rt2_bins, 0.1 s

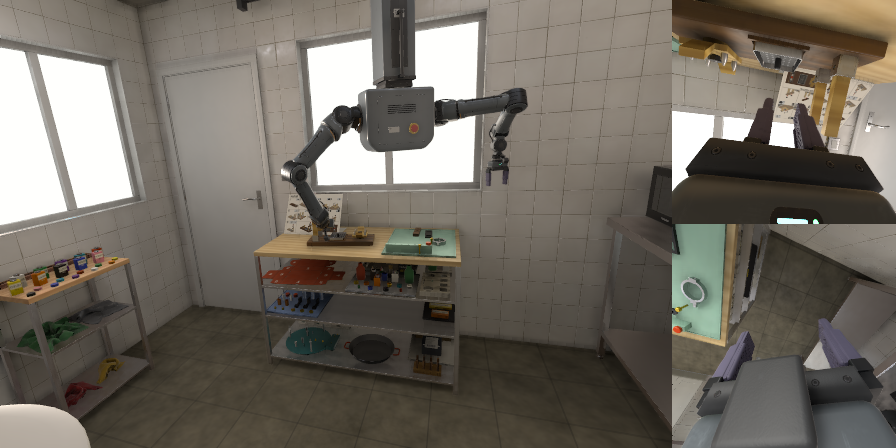R 100 -640 338, 0 0 -100, 0 -100 0, 94. L 317 294 147, 84 -36 -40, 39 92 1, 31. Base. Camera -1584 632 655, 95 -19 -25, -21 -97 -7

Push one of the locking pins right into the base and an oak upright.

0 128 128 128 128 128 128 0 116 113 127 130 133 128 172 128 128 128
